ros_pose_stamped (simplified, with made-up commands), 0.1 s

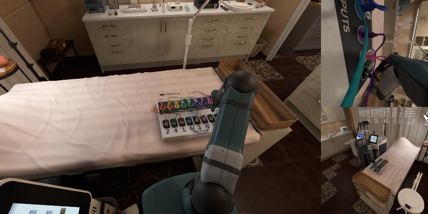R 625 -418 69, 11 -70 -71, 99 15 0, 1, tips 17 34 106, 19 56 108, 7 45 62. Base. Head -12 49. Camera 16 156 798, 64 -14 -75, -21 -98 0
pose: {position: {x: 0.6247, y: -0.4175, z: 0.0689}, orientation: {x: 0.604, y: 0.699, z: -0.249, w: 0.291}}
gripper: {position: 0.0011}
thumb: {thumb_x: 0.0170, thumb_y: 0.0342, thumb_z: 0.1064}
index: {index_x: 0.0186, index_y: 0.0556, index_z: 0.1084}
middle: {middle_x: 0.0067, middle_y: 0.0450, middle_z: 0.0621}
base: {forward: 0.0000, left: 0.0000, turn_left: 0.000}
head: {pan: -0.214, tilt: 0.854}

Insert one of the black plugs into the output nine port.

pose: {position: {x: 0.6229, y: -0.4119, z: 0.0698}, orientation: {x: 0.601, y: 0.701, z: -0.249, w: 0.292}}
gripper: {position: 0.0000}
thumb: {thumb_x: 0.0184, thumb_y: 0.0401, thumb_z: 0.1040}
index: {index_x: 0.0199, index_y: 0.0494, index_z: 0.1053}
middle: {middle_x: 0.0067, middle_y: 0.0448, middle_z: 0.0621}
base: {forward: 0.0001, left: 0.0000, turn_left: 0.000}
